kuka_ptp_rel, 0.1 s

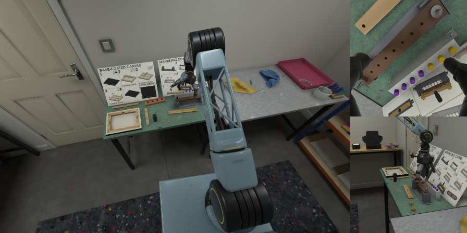R joints -3 58 -9 74 12 50 -58, 869 -21 124, -3 3 -100, 67 74 0, 118, tips 0 -74 176, 30 125 157, 0 67 178, -30 124 157. Torso joints 606. Camera 14 193 954, 60 -8 -80, -14 -99 0

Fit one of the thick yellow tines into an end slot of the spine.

PTP_REL {A1 0.73, A2 0.45, A3 1.68, A4 -1.07, A5 -1.84, A6 0.76, A7 -5.51}
GRIP(101.2)
SET_thumb({thumb_x 0.0, thumb_y 1.8, thumb_z -0.2})
SET_middle({middle_x 0.0, middle_y -4.2, middle_z -0.8})
